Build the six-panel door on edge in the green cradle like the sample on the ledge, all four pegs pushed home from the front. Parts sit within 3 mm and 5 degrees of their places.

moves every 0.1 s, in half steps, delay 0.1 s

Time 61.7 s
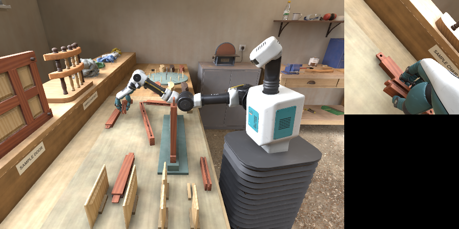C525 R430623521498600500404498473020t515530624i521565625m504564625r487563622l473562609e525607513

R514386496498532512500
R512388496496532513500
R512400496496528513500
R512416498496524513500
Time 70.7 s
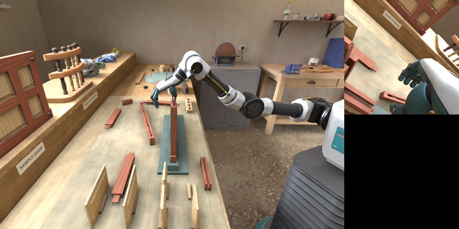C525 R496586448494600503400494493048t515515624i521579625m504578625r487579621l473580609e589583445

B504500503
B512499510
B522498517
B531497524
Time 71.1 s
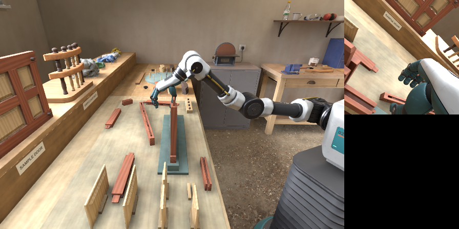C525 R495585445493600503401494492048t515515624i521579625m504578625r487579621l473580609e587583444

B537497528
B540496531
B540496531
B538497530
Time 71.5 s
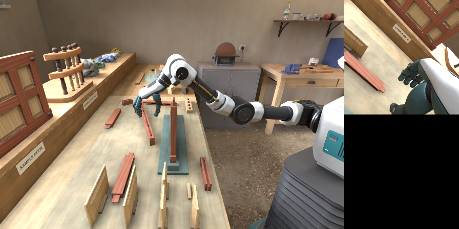C525 R476586421494600503402495483048t515515624i521579625m504578625r487579621l473580609e568583426

B534498527
B527498522
B519498516
B509499508
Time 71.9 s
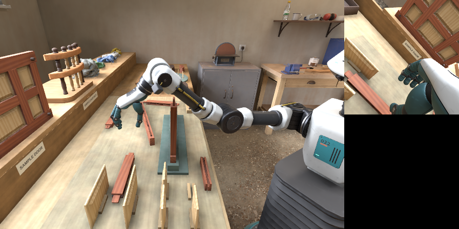C525 R466586401493600503403494476048t515515624i521579625m504578625r487579621l473580609e558583415

hold
hold
hold
hold
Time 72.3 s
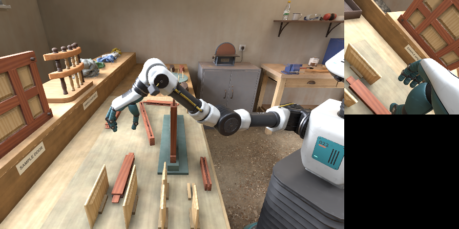C525 R465585399493600502403494475048t515515624i521579625m504578625r487579621l473580609e556583413

hold
hold
hold
hold
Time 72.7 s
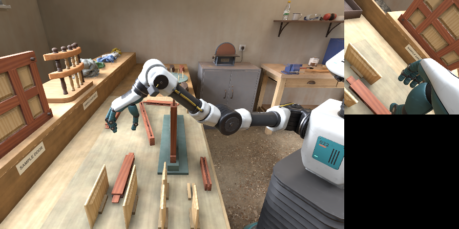C525 R464586398494600502403494475048t515515624i521579625m504578625r487579621l473580609e556583413

hold
hold
R500526498502506498500
R493558497501512496500
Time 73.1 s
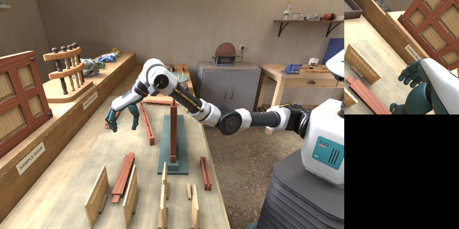C525 R464586398493600502403494475048t515515624i521579625m504578625r487579621l473580609e556583413

R489588496501516494500
R487598496501516494500
R487606494501518494500
R487604492499518496500
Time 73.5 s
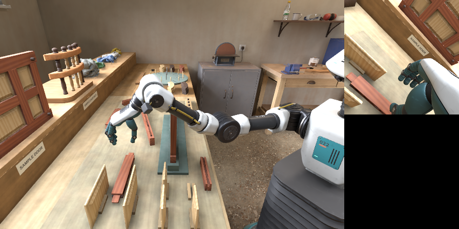C525 R462602397498600504401498485048t515515624i521579625m504578625r487579621l473580609e555592412

R490600487498516498500
R492594485496514501500
R494578485496512501500
R498554486496510501500
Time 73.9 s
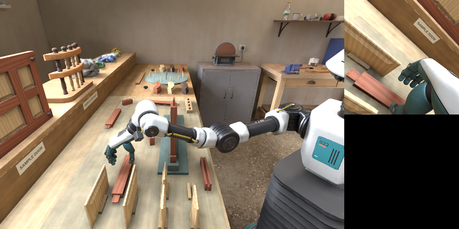C525 R458623395500600502400501496048t515515624i521579625m504578625r487579621l473580609e556603411

R501524492
R504506497
hold
hold
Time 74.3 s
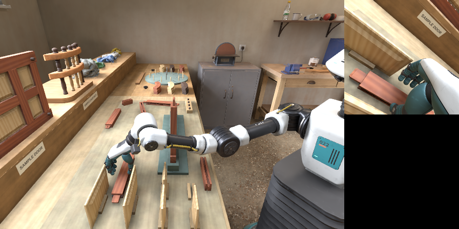C525 R457631393500600500400500501048t515515624i521579625m504578625r487579621l473580609e557606410

hold
R506520499498500502500
R508544499
R508554499
R504540499
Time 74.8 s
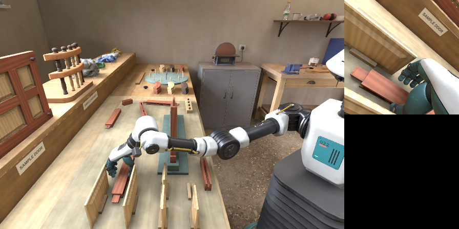C525 R458636393500600500400500501048t515515624i521579625m504578625r487579621l473580609e557611411

R504522499
hold
hold
Rt500512500i500488500m500488500r500488500l499488500
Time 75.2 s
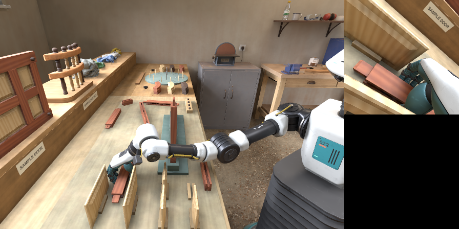C525 R458642393499600500400499501048t515515624i521579625m504578625r487579621l473580609e558614411

hold
Rt500502500i500498500m500499500r500495500l500495500
Rt501507498i500501499m500503499r500499500l500501500
Rt502518495i500497498m500501498
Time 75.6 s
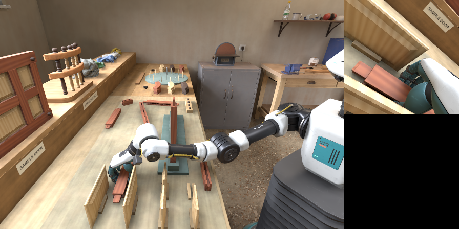C525 R458642393500600500400500501037t515520625i521572625m504573625r487572622l472572609e558614411

Rt502525493i499490498m500496499r500496499
R504494501500496500500t502522494i499489498m500495499
R504490499500490500500t501522494i499486497m500493499r501494498l500497500
R504484501500488500500
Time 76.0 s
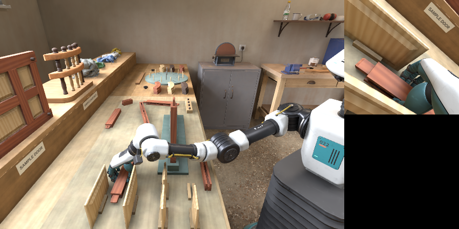C525 R458642393500600500400500498032t516525624i520573625m504572625r487572622l472572609e558614412

R504472499
R504464499
R506458497
R506460499
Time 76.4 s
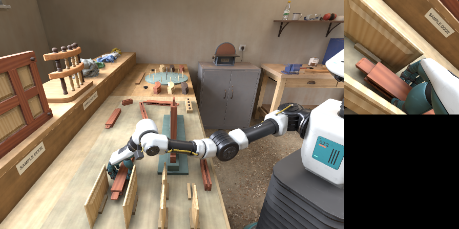C525 R458637393500600499400500494032t516525624i520572625m504572625r488572622l472570609e557612412

R504466501
R504476501
Rt499522493r500496499
hold
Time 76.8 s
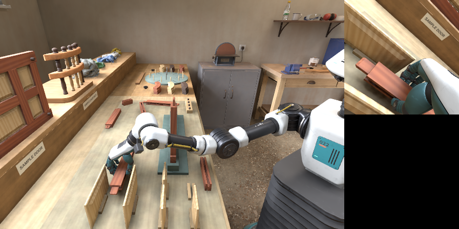C525 R458632393500600499400500494032t516525624i520572625m504572625r488572622l472570609e557609412

hold
R509464507500502500500
R515432518500504500500
R520400527498510502500
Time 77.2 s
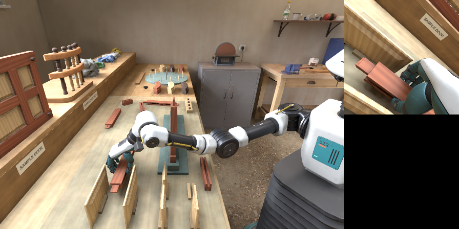C525 R459626395500600499400500496032t516525624i520572625m504572625r487572622l472570609e556607412

R523394533497518505500
R525392535493526507500
R529396534489532510500t498522493i501487497
R531408532487534510500
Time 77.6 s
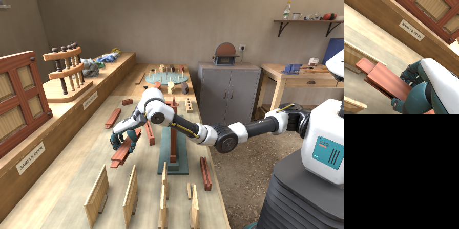C525 R462608401496600496401496509032t516525624i520572625m504572625r487572622l472570609e555603413

R531418532484534513500
R529428532482530515500
R527436532480526517500
R527440530479524519500
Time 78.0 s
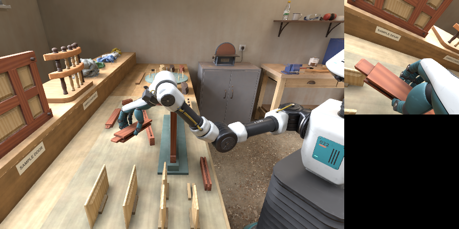C525 R467592407484598486406489533032t515525624i521572625m504572625r487573622l472570609e555603414

R527444532475522520500
R528448536473520520500
R526452541473516522500
R527458543473512522500
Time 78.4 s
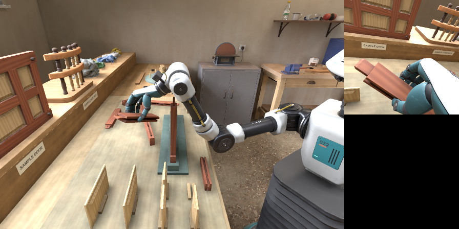C525 R472581414467590472415484549032t515525624i521571625m504572625r487573622l472570609e554607418

R525462547471510523500
R526468553471510525500
R529474556472510526500
R535478561472510526500
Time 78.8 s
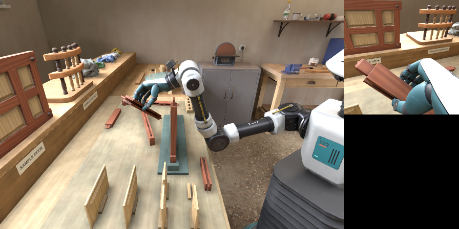C525 R476574423449575458422481560032t514525624i521571625m504572625r487573622l472570609e554614430

R540482565471512525500
R547486568475516524500
R550492565479522523500
R549498555483526523500
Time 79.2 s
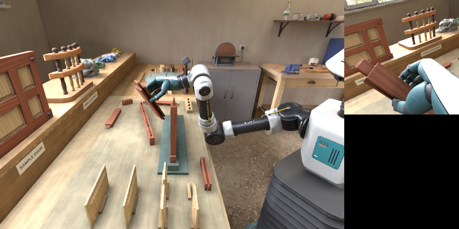C525 R483571437433556452432480571032t514525624i521571625m504572625r487573622l472570609e557623454

R545504542487528520500
R541508532489530522500
R538508525491530522500
R537510521491530522500t500522494m500493498l500498500
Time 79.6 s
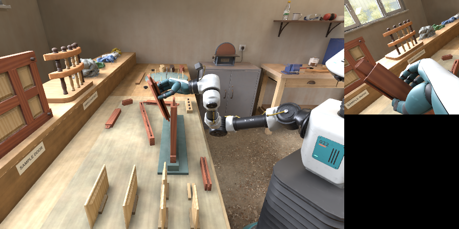C525 R492572447414538465455477586032t514525624i521571625m504572625r487573622l472570609e568628478

R539514518489530524500
R541516516487530524500
R543516514485528524500
R544518510483528523500
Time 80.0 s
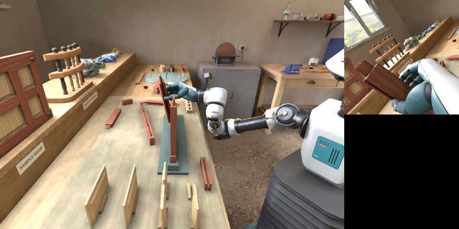C525 R499576452404520481477480595032t514524624i521571625m504571625r487572622l472569609e573637477

R544518508481526523500
R541520502481526521500
R538520496485524518500
R526522484490516512500
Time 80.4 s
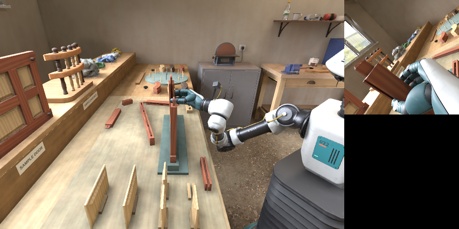C525 R507580453400504498498490599032t514524624i521571625m504571625r487572622l472569609e576649464

R515520476495508507500
R505512481
hold
Rt501523494l501500500
